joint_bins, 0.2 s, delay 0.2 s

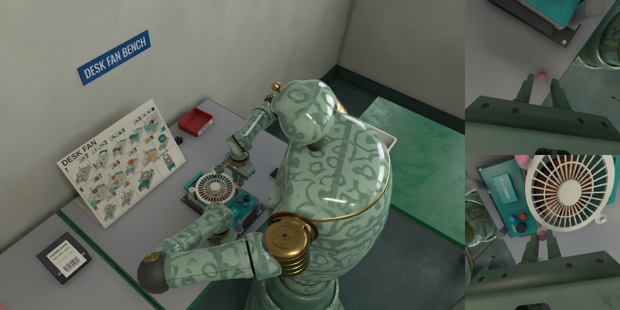R joints 54 38 -71 133 107 -133 65, 310 -134 104, 0 -1 -100, 94 -34 1, 17. L joints 87 29 -120 128 83 -82 35, 290 114 39, 0 0 -100, -100 9 0, 34. Torso joints 329. Base. Camera 43 669 1231, 22 -61 -76, -94 -34 0

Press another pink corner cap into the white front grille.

124 128 129 126 123 130 124 20 125 128 127 125 125 130 126 78 128 128 128 128
